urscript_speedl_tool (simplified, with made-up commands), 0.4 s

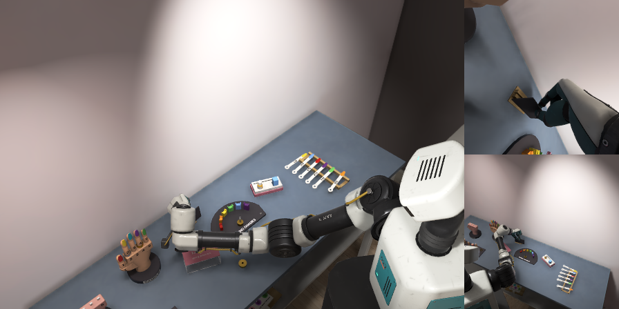R -195 1199 903, 37 84 40, -73 0 68, 0, tips 15 39 124, 17 53 126, 7 45 63, -10 42 56, -22 42 51. Base. Camera 1262, -2 71 71, 100 4 0

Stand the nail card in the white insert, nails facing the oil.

speedl(in_tool([-0.059, -0.006, -0.095, -0.20, 0.00, -0.32]), a=5)
rq_move(255)
set_thumb([0.000, 0.000, 0.000])
set_index([0.000, 0.000, 0.000])
set_middle([0.000, 0.000, 0.000])
set_ring([0.000, 0.000, 0.000])
set_little([0.000, 0.000, 0.000])
set_base([0.000, 0.000, 0.000])
